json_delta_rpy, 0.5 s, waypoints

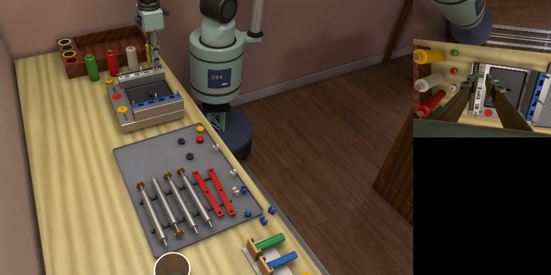R 290 -323 158, 0 0 -100, 96 29 0, 22. Base. Camera 1701 -249 980, -73 8 -68, 11 99 0

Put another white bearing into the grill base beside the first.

{"arm": {"position": {"x": 75.9, "y": 38.8, "z": 51.6}, "rotation": {"roll": 0.0, "pitch": 0.4, "yaw": -0.2}, "grip": 0.16}, "base": {"forward": 0.1, "left": 0.1, "turn_left": 0.0}}
